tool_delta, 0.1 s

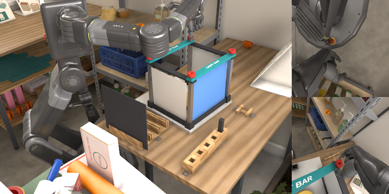R 179 560 1316, 0 100 -1, 11 1 99, 21, tips 15 22 124, 15 72 125, 6 43 74, -10 41 66, -21 40 59. L -419 1241 1624, -10 68 73, -30 -72 63, 27, tips 15 -17 124, 15 -76 126, 7 -44 74, -10 -40 66, -21 -39 59. Base. Camera 1629, -3 56 83, 100 5 0

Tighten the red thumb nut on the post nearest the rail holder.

R499501500499500500497t500504500i500496500m500500500r500501499l499500499 L500500500500500500499t500500500i500501500m500500500r500500499l500500500 B500500500
